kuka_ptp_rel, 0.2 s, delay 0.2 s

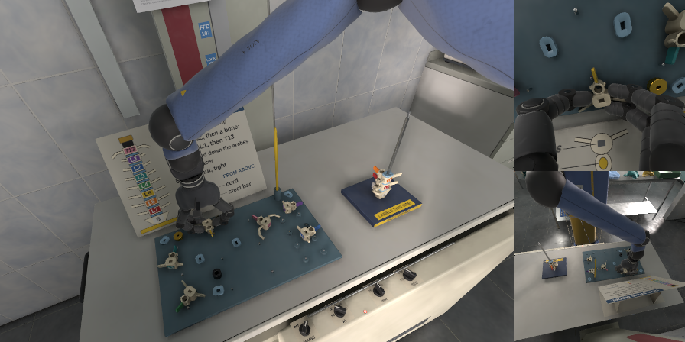R joints 109 -1 -123 90 -57 19 110, 747 160 14, -1 -1 -100, 33 95 -1, 20, tips 0 -22 157, 15 22 159, -15 19 159. Torso joints 653. Base. Camera 264 183 616, 69 -27 -67, -44 -89 -9

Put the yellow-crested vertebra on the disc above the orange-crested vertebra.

PTP_REL {A1 0.77, A2 0.26, A3 0.60, A4 0.26, A5 -0.60, A6 0.64, A7 -0.04}
GRIP(15.8)
